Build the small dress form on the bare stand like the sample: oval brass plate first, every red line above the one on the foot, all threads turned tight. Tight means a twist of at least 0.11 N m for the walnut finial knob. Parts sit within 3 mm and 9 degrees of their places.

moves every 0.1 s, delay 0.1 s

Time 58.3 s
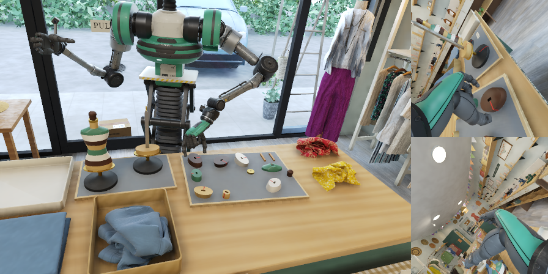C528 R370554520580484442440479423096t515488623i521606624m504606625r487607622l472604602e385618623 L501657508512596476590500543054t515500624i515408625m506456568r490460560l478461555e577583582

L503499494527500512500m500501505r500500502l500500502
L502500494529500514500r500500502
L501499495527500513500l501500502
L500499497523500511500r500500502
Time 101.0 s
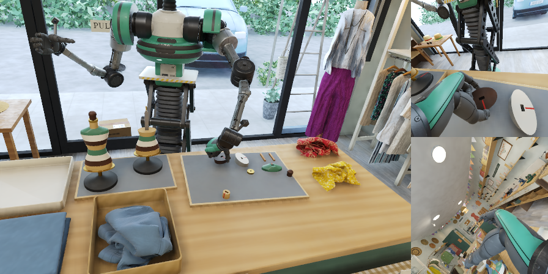C528 R370554520580484442440479423096t515488623i521606624m504606625r487607622l472604602e385618623 L530659508527591530574500433033t515487624i515423626m507456564r490459557l479460552e547579545

L491460497500473500500
L487455497501469501500
L484455497501466501500e535481521
L482456498500465501500
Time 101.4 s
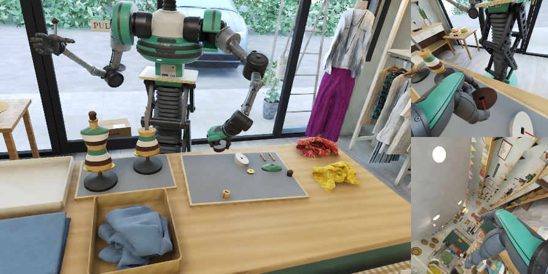C528 R370554520580484442440479423096t515488623i521606624m504606625r487607622l472604602e385618623 L525643507515591538593500464034t515488624i515423626m507455563r490458556l478459551e561572551

L480458498500465501500
L479460497501465501500
L478463497501465501500
L478466498500466501500
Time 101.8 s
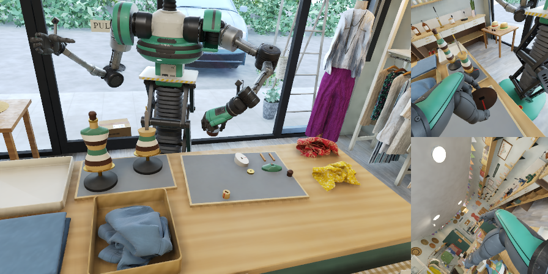C528 R370554520580484442440479423096t515488623i521606624m504606625r487607622l472604602e385618623 L516625506494591540599500515034t515488624i515423626m507455563r490458556l478459551e574565562

L477469498500466500500
L476472498500465500500
L475474498500465501500
L474477498500466501500e508487513
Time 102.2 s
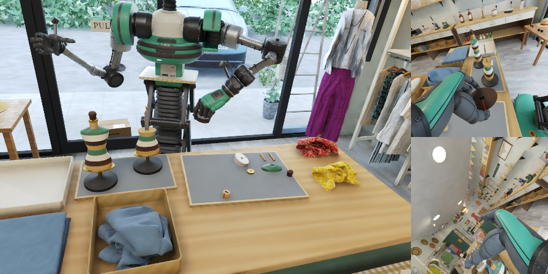C528 R370554520580484442440479423096t515488623i521606624m504606625r487607622l472604602e385618623 L505612504476592532579499562034t515488624i515423626m507455563r490458556l478459551e582559572

L473480499501467501500e504489506
L472482499501467501500e500492498
L472485498500468501500e495499490
L471488498500468500500e490503480
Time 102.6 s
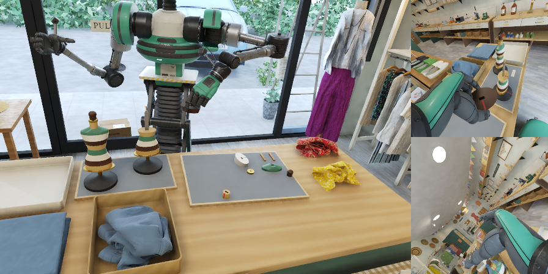C528 R370554520580484442440479423096t515488623i521606624m504606625r487607622l472604602e385618623 L493603503463591517540499592034t515488624i515423626m507455563r490458556l478459551e583554575

L468489497500467500500
L467491496500468501500
L468492496500471501500
L473495497500478500500
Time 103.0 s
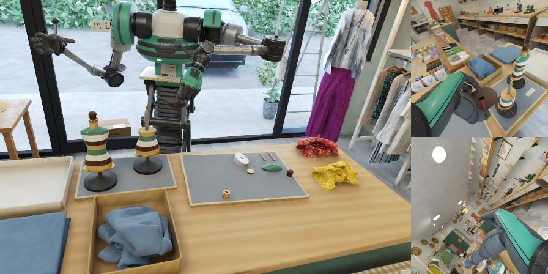C528 R370554520580484442440479423096t515488623i521606624m504606625r487607622l472604602e385618623 L480598501459591498494500600034t515488624i515423626m507455563r490458556l478459551e576556562

L478496498500487500500
L486497499
L494498500500499500500
L499499500
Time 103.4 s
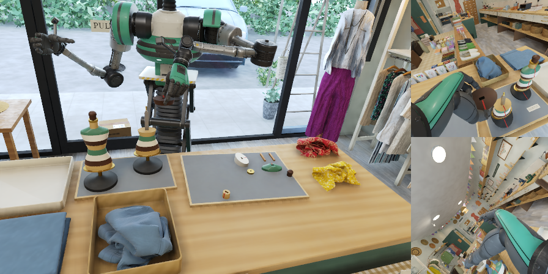C528 R370554520580484442440479423096t515488623i521606624m504606625r487607622l472604602e385618623 L470596500461591489473500596034t515488624i515423626m507455563r490458556l478459551e565559551

hold
hold
L490500497
L480501493500499500500e482499485
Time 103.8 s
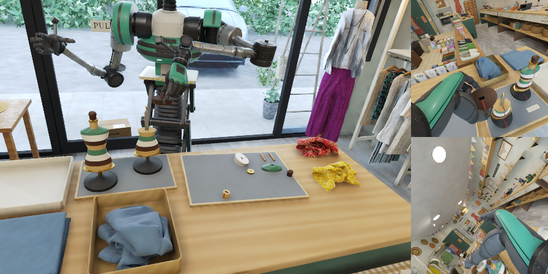C528 R370554520580484442440479423096t515488623i521606624m504606625r487607622l472604602e385618623 L470596500461591489472500596034t515488624i515423626m507455563r490458556l478459551e565559550

L471501490
L467501489
L474503493
L485506497
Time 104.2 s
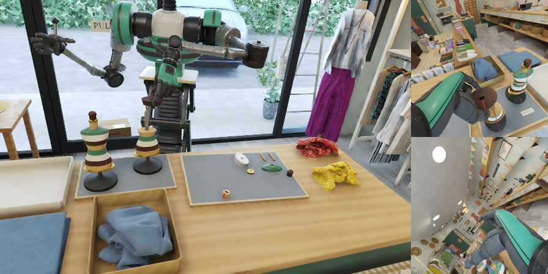C528 R370554520580484442440479423096t515488623i521606624m504606625r487607622l472604602e385618623 L459597495461591489472500596034t515488624i515423626m507455563r490458556l478459551e554559542

L495507499
L500507500
L501504500
hold
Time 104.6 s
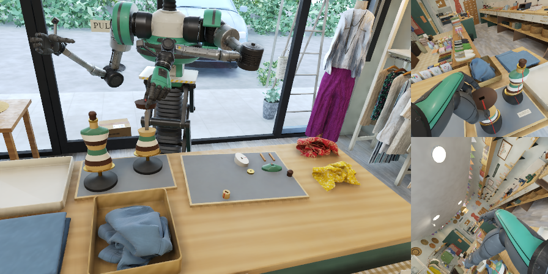C528 R370554520580484442440479423096t515488623i521606624m504606625r487607622l472604602e385618623 L455600494461591488472500596034t515488624i515423626m507455563r490458556l478459551e550561541

L499500500500499500500
hold
hold
L501506500
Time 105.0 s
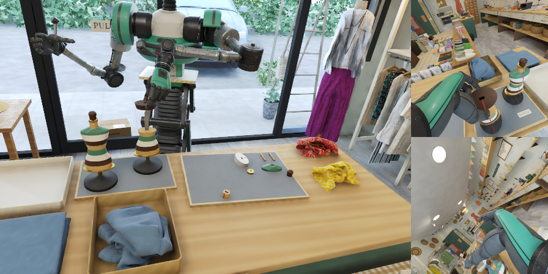C528 R370554520580484442440479423096t515488623i521606624m504606625r487607622l472604602e385618623 L455600494461591488471500596034t515488624i515423626m507455563r490458556l478459551e550561540

L501513500
L500518500
L500522500e501507502
L500529500e500509502
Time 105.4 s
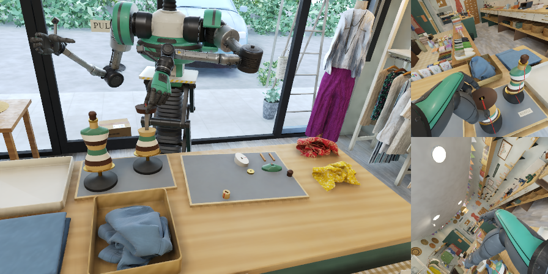C528 R370554520580484442440479423096t515488623i521606624m504606625r487607622l472604602e385618623 L455605494461591488471500596034t515488624i515423626m507455563r490458556l478459551e550564541

L500534500e499513503
L500532500e499513503
L500525500
L500517500
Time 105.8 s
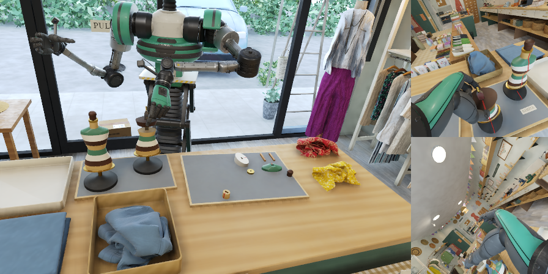C528 R370554520580484442440479423096t515488623i521606624m504606625r487607622l472604602e385618623 L455618494461591488471500596034t515488625i515423626m507455563r490458556l478459551e550568542

L501511500
hold
L500502500
hold
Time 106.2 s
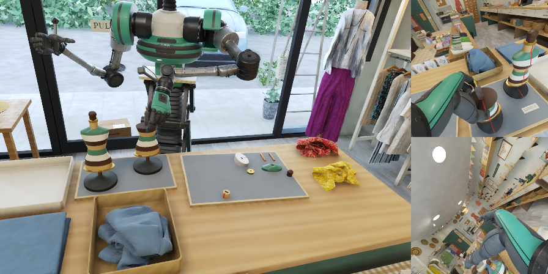C528 R370554520580484442440479423096t515488623i521606624m504606625r487607622l472604602e385618623 L455623494461591488471500596034t515488625i516423626m507455563r490458556l478459551e549571543

hold
L500500500
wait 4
L500500500
hold
hold
Li501517497r500499500
L500501500500500501500t500491499i500508499
L502501500499500502500t500501500i501500500r500501500
L508497502i500499500r500501500
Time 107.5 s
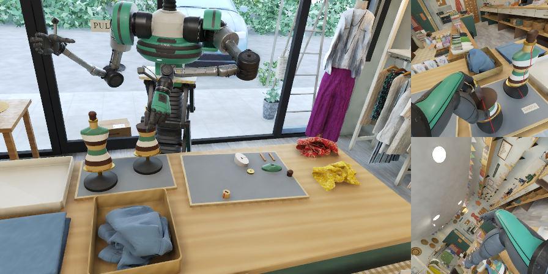C528 R370554520580484442440479423096t515488623i521606624m504606625r487607622l472604602e385618623 L455623494461591488471500596034t515488624i515423626m507455563r490457556l478459551e549571543

L515492504t500502500i500498500
L520486506t500502500i500498500
L525484506500502500500t500503500i500497500
L531487503500508500500t500508500i500490500m500501505r500502502l501502502
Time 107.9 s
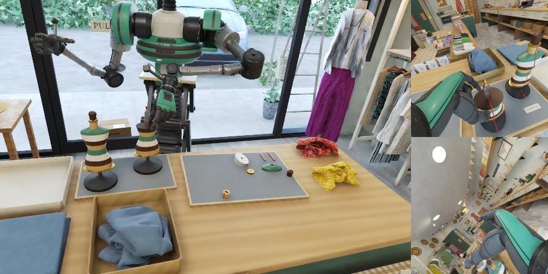C528 R370554520580484442440479423096t515488623i521606624m504606625r487607622l472604602e385618623 L460620496459590487471500596037t515490624i515421626m507455563r490458556l478459551e555569546

L538492498501514500500t500512500i500486500m500500506r500501506l500502505e540481528
L548501492501521499500t500508500m500500506r500501506l500501504e544478537
L555508488500525499500t500503500m500500506l500500503e539480540
L553512489500524500500m500501505r500500502l501500502e529483535
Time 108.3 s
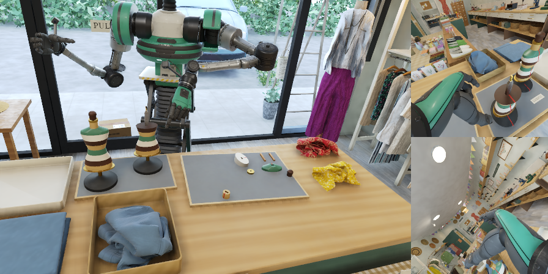C528 R370554520580484442440479423096t515488623i521606624m504606625r487607622l472604602e385618623 L476618496458591496490500600055t515501625i515408626m507456569r490460561l478461555e571562558

L547513491500521500500r500500502e518485524
L542513493500519500500r500500502l500500502
L540515496500519500500m500500501r500500502l500500502
L539515499499518500500r500500502
